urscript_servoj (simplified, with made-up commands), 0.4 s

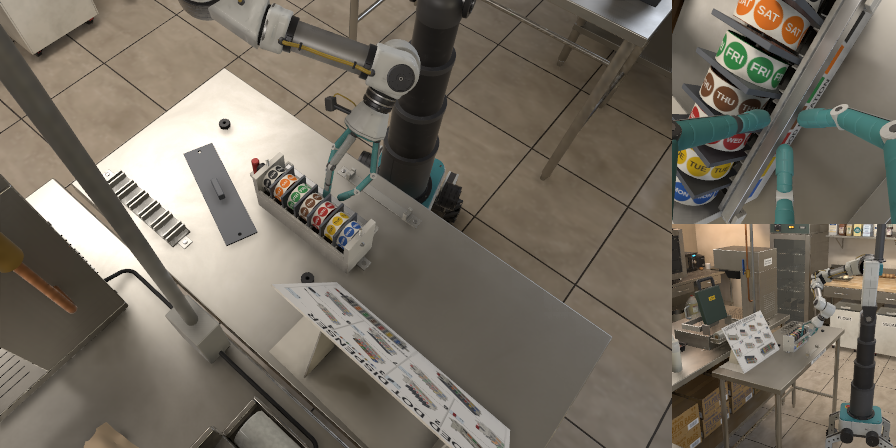R joints 70 23 -110 118 -152 96 122, 431 -59 72, 58 -18 -79, -76 23 -61, 27, tips 0 -20 199, 17 10 199, -17 10 200. Torso joints 536. Base. Camera 964 184 998, -44 -19 -88, -42 91 1
servoj([1.2243, 0.3947, -1.9237, 2.0659, -2.6584, 1.6732, 2.1314])
rq_move(216)
set_thumb([0.000, -0.020, 0.199])
set_index([0.017, 0.010, 0.199])
set_middle([-0.017, 0.010, 0.200])
set_torso([0.536])
set_base([0.000, 0.000, 0.0000])

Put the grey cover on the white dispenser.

servoj([1.2679, 0.4129, -1.8839, 2.1268, -2.6041, 1.7158, 2.1174])
rq_move(215)
set_thumb([0.000, -0.019, 0.199])
set_middle([-0.018, 0.010, 0.200])
